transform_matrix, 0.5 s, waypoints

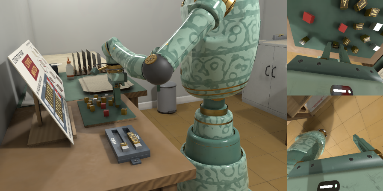R 250 -443 745, 0 1 -100, -1 -100 -1, 110. L 427 158 858, 0 0 -100, 33 -94 0, 26. Base. Camera 270 1151 1181, 5 -95 -29, -100 -3 -5
right matrix: 1.000 -0.006 -0.001 0.250 -0.006 -1.000 0.010 -0.443 -0.001 -0.010 -1.000 0.745; gripper: 0.110
left matrix: 0.943 0.332 0.005 0.427 0.332 -0.943 0.005 0.158 0.006 -0.003 -1.000 0.858; gripper: 0.026
base: 0.000 0.000 0.000

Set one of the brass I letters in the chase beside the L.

left matrix: 0.943 0.332 0.007 0.428 0.332 -0.943 0.004 0.157 0.008 -0.002 -1.000 0.856; gripper: 0.000
